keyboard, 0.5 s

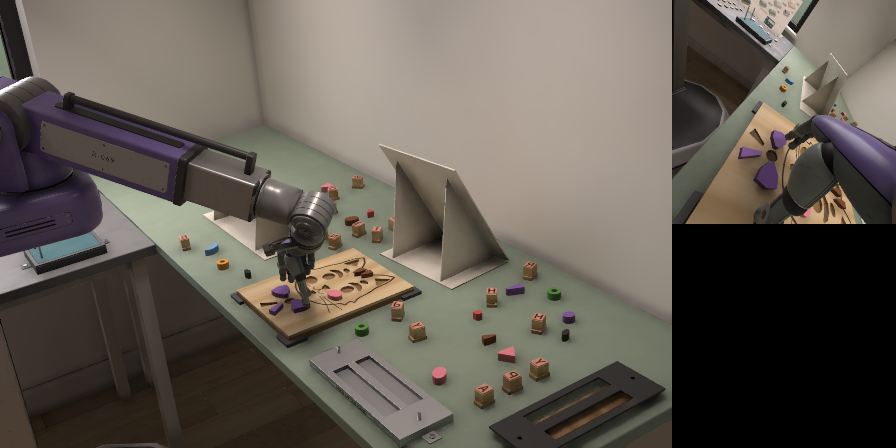R -159 821 1498, -1 100 1, -40 -2 92, 92, tips 15 -8 122, 20 103 119, 6 95 123, -9 31 78, -18 32 70. Base. Camera 883, -4 42 91, 100 9 0

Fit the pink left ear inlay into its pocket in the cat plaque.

> d2 r11 w10 e1 x7 thumb 0 7 0 index 2 -7 2 middle 0 -7 0
